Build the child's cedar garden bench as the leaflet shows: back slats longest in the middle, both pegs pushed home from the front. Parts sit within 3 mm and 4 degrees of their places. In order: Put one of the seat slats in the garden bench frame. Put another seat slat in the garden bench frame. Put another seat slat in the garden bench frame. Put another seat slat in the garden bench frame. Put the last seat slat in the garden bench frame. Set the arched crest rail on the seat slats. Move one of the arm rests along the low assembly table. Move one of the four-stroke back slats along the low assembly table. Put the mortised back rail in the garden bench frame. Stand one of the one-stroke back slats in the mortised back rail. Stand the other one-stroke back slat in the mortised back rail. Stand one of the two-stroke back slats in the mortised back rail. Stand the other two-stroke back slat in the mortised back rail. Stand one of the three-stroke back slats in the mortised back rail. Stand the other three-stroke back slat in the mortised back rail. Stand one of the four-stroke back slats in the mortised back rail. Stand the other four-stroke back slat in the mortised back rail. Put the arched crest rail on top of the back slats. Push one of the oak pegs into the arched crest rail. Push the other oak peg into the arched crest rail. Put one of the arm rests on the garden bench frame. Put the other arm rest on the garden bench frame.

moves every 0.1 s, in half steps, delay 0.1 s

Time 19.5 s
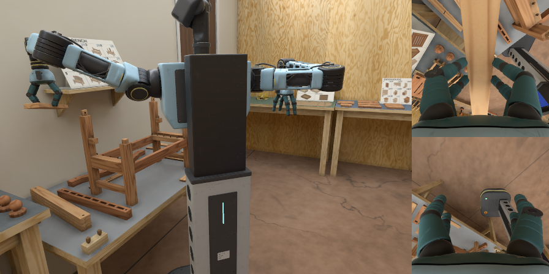C516 R594562571500600500528500404112t519434631i519566631m481566631r481434631e614518498 L339537506508599487595497530038t519526630i519472631m481472631r481526630e382490455

L537504527510508500500
L553508539516512500500
L562508543518514500500
L574512554523516499500
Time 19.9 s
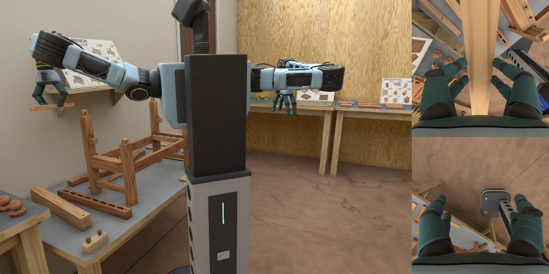C516 R594562571500600500528500404112t519434631i519566631m481566631r481434631e614518498 L343538510507599491596495526038t519526630i519472631m481472631r481526630e383490453

L589516568527520500500
L608524585531526499500
L621528598535530500500
L629534608537532500500
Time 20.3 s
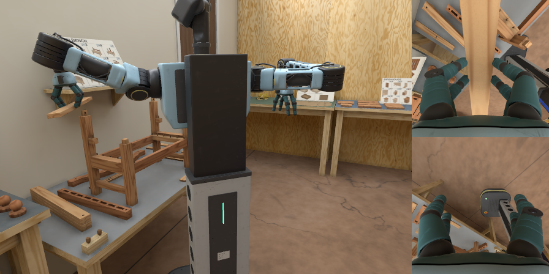C516 R594562571500600500528500404112t519434631i519566631m481566631r481434631e614518498 L357541521506600504599493515038t519526630i519472631m481472631r481526630e385491450

L630538614537534498500
L627544618535534498500
L622548621533536499500
L615556625529536500500
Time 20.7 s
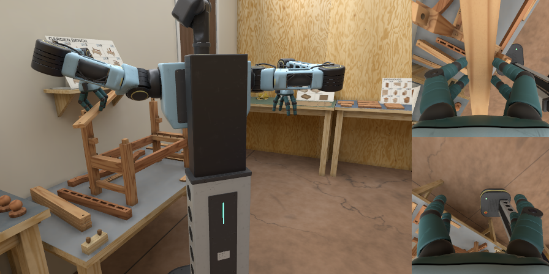C516 R595562571500600500528500404112t519434631i519566631m481566631r481434631e614518498 L376547539508598520600493496038t519526630i519472631m481472631r481526630e381496451

L606564629524536502500
L591570630518534502500
L573578630511532505500
L546588630500528508500e472684666
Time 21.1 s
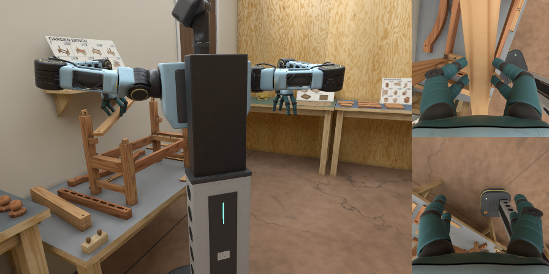C516 R595562571500600500528500404112t519434631i519566631m481566631r481434631e614518498 L392557559511595528597496476038t519526630i519472631m481472631r481526630e371508466

L523600631491524510500e504676677
L501612630480522514500e531644678
L485620626473520518500
L472626621469520519500
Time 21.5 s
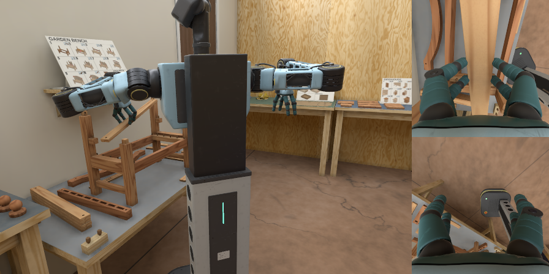C516 R594562571500600500528500404112t519434631i519566631m481566631r481434631e614518498 L394573578511597522593498464038t519526630i519472631m481472631r481526630e369534491

L464628611471518520500
L459622595476516517500
L458610576482512514500
L461590555489508512500
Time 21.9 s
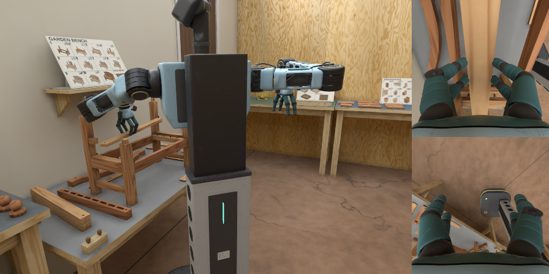C516 R595562571500600500528500404112t519434631i519566631m481566631r481434631e614518498 L389592595504600505589499455038t519526630i519472631m481472631r481526630e378545515

L465572537
L475546519499502506500
L486524509
hold
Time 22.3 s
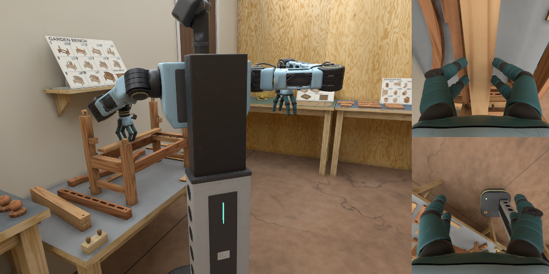C516 R595562571500600500528500404112t519434631i519566631m481566631r481434631e614518498 L384603602500600500588500453038t519526630i519472631m481472631r481526630e385546524

hold
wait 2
L499500498
L499504496502502500500
L499508496
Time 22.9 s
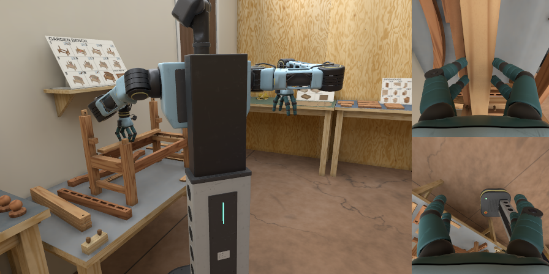C516 R595562571500600500528500404112t519434631i519566631m481566631r481434631e614518498 L383604602500600501588501453038t519526630i519472631m481472631r481526630e385546525

L499510496
L501512496
L500512498
L500512498
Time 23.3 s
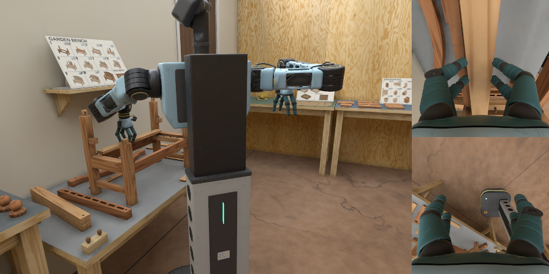C516 R595562571500600500528500404112t519434631i519566631m481566631r481434631e614518498 L383605602499600501588501452038t519526630i519472631m481472631r481526630e385547524

L500512498
L500512498
L500512498
L500514498
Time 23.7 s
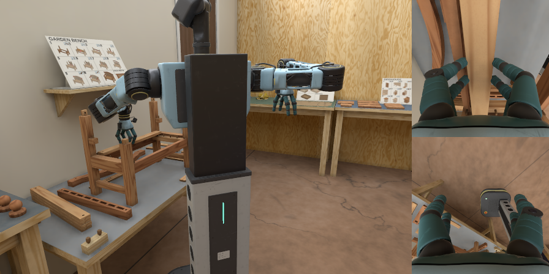C516 R595562571500600500528500404112t519434631i519566631m481566631r481434631e614518498 L383607602499600501588501452038t519526630i519472631m481472631r481526630e386548524

L500512498
L500512498
L500512498
L500510498
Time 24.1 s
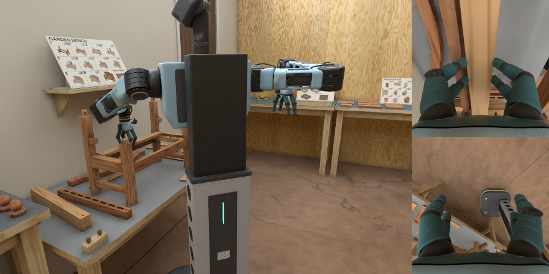C516 R595562571500600500528500404112t519434631i519566631m481566631r481434631e614518498 L383610601499600501588501452038t519526630i519472631m481472631r481526630e386548524

hold
hold
hold
L500500500
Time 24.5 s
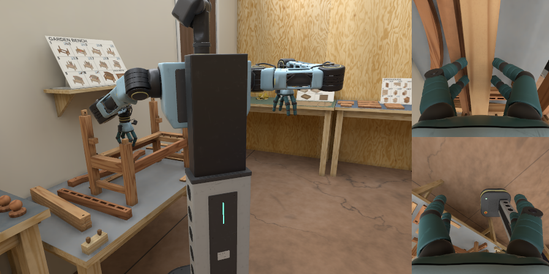C516 R595562571500600500528500404112t519434631i519566631m481566631r481434631e614518498 L384610601499600501588501452038t519526630i519472631m481472631r481526630e386549525

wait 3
Lt500480494i500535485m500534485r500469488
Lt500491498i500515496m500515496r500486497
Lt500501500i500499500m500499500r500501500
L500500498t500503500i500497500m500497500r500503500
Lt500504500i500496500m500496500r500504500
Lt500507500i500494500m500494500r500507500
Li500494500
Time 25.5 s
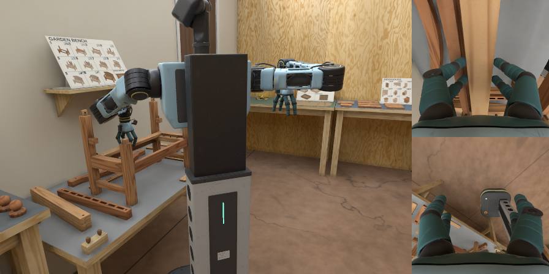C516 R595562571500600500528500404112t519434631i519566631m481566631r481434631e614518498 L384610602499600501588501452045t519530630i519469631m481469631r481530631e386549525

Lt500504501i500497500
L499498498
L499482498
L499460498
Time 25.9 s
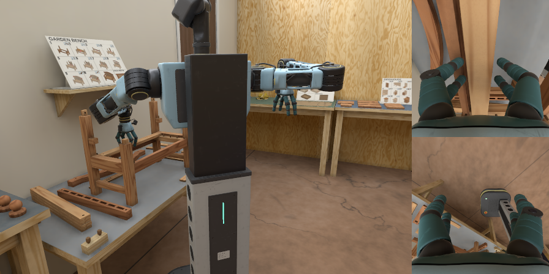C516 R595562571500600500528500404112t519434631i519566631m481566631r481434631e614518498 L384610602499600502588501452055t519536631i519464631m481464631r481535631e386549524

L500434482500498502500
L501416461500494502500
L502422420497488505500
L503438380496480507500
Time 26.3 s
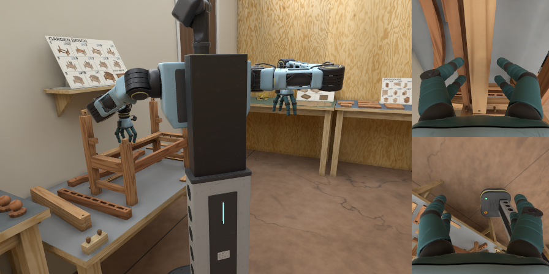C516 R595562571500600500528500404112t519434631i519566631m481566631r481434631e614518498 L384603600499600502588502453055t519536631i519464631m481464631r481535631e383546522

L501464346495472511500
L497482327497466512500
L486492320499458514500
L477498318503452515500
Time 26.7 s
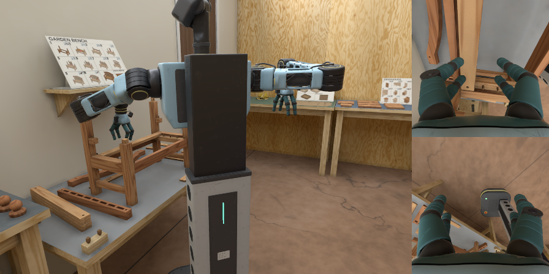C516 R595562571500600500528500404112t519434631i519566631m481566631r481434631e614518498 L383595580493600501593507464055t519536631i519464631m481464631r481536631e374543504

L463502321506444518500
L452506325510436519500
L436516335511430515500
L421530344510426509500
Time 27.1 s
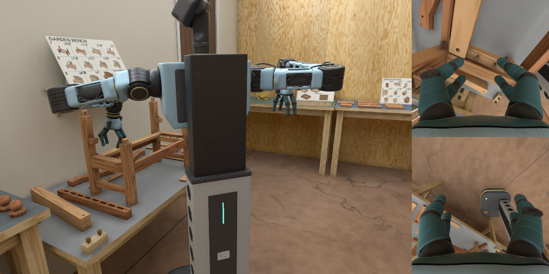C516 R594562571500600500528500404112t519434631i519566631m481566631r481434631e614518498 L379595557484599502598516487055t519536631i519464631m481464631r481536631e368528480

L405552363507426497500
L395570379506428485500
L384588397506430475500
L377598412505432468500
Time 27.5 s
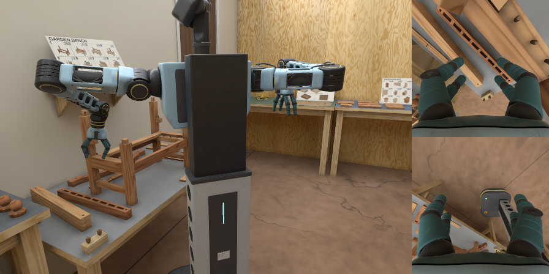C516 R595562571500600500528500404112t519434631i519566631m481566631r481434631e614518498 L365602532481598499594518530055t519536631i519464631m481464631r481536631e371508467

L373600419507434469500
L372598423506434473500
L383592428506440485500
L400584436503446497500
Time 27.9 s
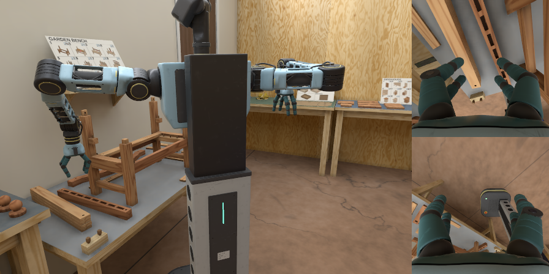C516 R594562571500600500528500404112t519434631i519566631m481566631r481434631e614518498 L349615520498600498581503558055t519536631i519464631m481464631r481536631e370511467

L429578451501462504500
L458572468501476506500
L481554483499488506500
hold
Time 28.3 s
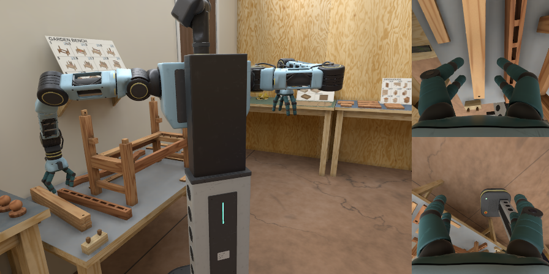C516 R594562571500600500528500404112t519434631i519566631m481566631r481434631e614518498 L333630510502600500561499579055t519536631i519464631m481464631r481536631e369521471

hold
hold
hold
hold
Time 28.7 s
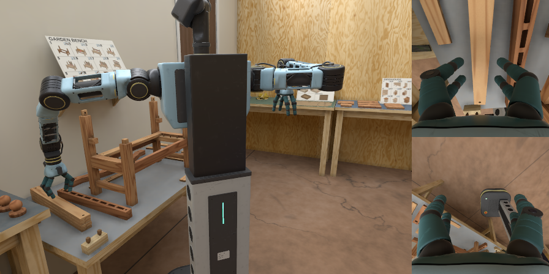C516 R594562571500600500528500404112t519434631i519566631m481566631r481434631e614518498 L332634509500600500559500581055t519536631i519464631m481464631r481536631e369524472

hold
L504524499t500503500i500497500m500498500r500503500
L507546496
L509562496t500502500i500498500
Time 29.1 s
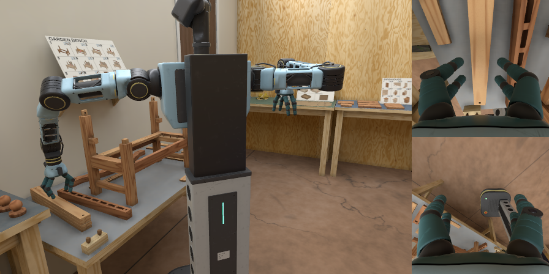C516 R594562571500600500528500404112t519434631i519566631m481566631r481434631e614518498 L332636509500600500559500581058t519537631i519463631m481463631r481537631e369524472

L507562496
L505554497
L502546499
L502530499
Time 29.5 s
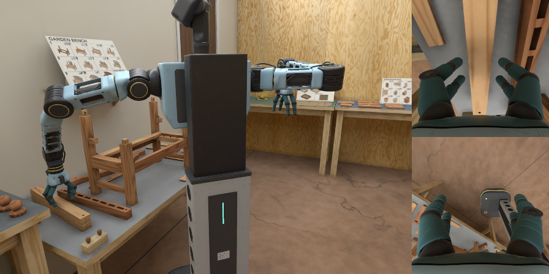C516 R594562571500600500528500404112t519434631i519566631m481566631r481434631e614518498 L333644509500600500559500581060t519538631i519462631m481462631r481538631e369531475

hold
hold
hold
hold
Lt500494500i500506500m500506500r500494500
